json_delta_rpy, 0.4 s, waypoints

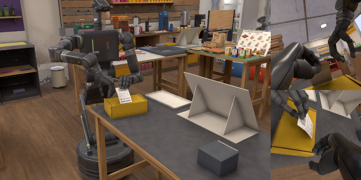R 605 -129 149, -5 -11 -99, 38 92 -12, 24, tips 15 27 125, 21 66 126, 4 66 125, -12 67 122, -27 69 109. L 543 -14 153, 81 -42 -40, -46 -5 -88, 0, tips 16 -42 124, 21 -54 125, 4 -54 125, -12 -56 121, -28 -53 109. Base. Camera 1940 -492 643, -88 36 -32, 38 92 -2

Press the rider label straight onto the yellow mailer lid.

{"right": {"position": {"x": -11.1, "y": 59.0, "z": -23.5}, "index": {"index_x": 0.0, "index_y": 0.2, "index_z": 0.0}, "middle": {"middle_x": 0.0, "middle_y": -0.1, "middle_z": 0.0}, "little": {"little_x": 0.0, "little_y": -0.2, "little_z": 0.0}}, "left": {"position": {"x": -11.9, "y": 0.0, "z": -16.3}, "rotation": {"roll": 0.1, "pitch": -2.2, "yaw": 0.0}, "thumb": {"thumb_x": 0.1, "thumb_y": -5.9, "thumb_z": -1.8}, "index": {"index_x": -0.5, "index_y": 5.3, "index_z": -1.6}, "middle": {"middle_x": 0.3, "middle_y": 2.5, "middle_z": -0.7}, "ring": {"ring_x": 0.0, "ring_y": 0.3, "ring_z": 0.0}}, "base": {"forward": 0.0, "left": 0.1, "turn_left": 0.0}}
